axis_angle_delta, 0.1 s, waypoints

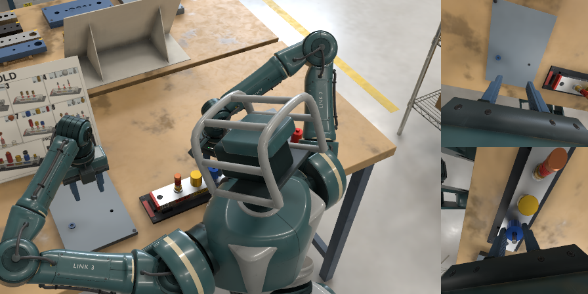R 292 -93 69, 0 0 -100, 91 42 0, 32. L 377 242 145, 1 0 -100, -19 -98 0, 50. Base. Camera -429 535 1138, 52 -47 -72, -64 -76 3

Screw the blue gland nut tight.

right position: 0.2 -0.1 0.0; rotation: -0.10 -0.05 -0.99 4.6; gripper: 4.0
left position: 0.0 -0.1 0.0; rotation: 0.83 -0.12 0.54 0.1
base: 0.0 0.0 0.0
